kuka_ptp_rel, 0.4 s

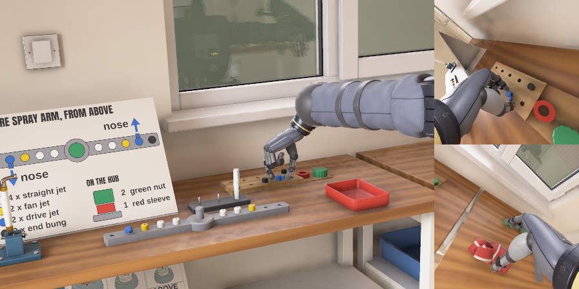R joints 87 40 -62 108 -118 98 -122, 559 -155 1052, 0 0 -100, 100 0 0, 96, tips 15 -12 123, 21 106 124, 4 106 125, -13 107 122, -28 104 102. L joints 83 26 -95 49 54 -85 100, 708 344 830, 0 0 -100, -30 -95 0, 17, tips 15 -25 124, 15 -68 126, 6 -44 66, -10 -42 59, -22 -41 54. Torso joints 616. Base. Camera -806 761 1314, 96 -16 -24, -18 -98 -6

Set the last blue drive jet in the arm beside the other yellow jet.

R: PTP_REL {A1 0.00, A2 0.03, A3 0.01, A4 0.05, A5 0.01, A6 0.01, A7 0.02}
L: PTP_REL {A1 0.88, A2 0.21, A3 0.40, A4 0.34, A5 0.10, A6 -0.92, A7 -0.59}
L: GRIP(17.9)
L: SET_middle({middle_x 0.1, middle_y 0.1, middle_z 3.8})
L: SET_ring({ring_x 0.2, ring_y 2.3, ring_z 4.8})
L: SET_little({little_x -1.1, little_y -0.6, little_z 3.8})
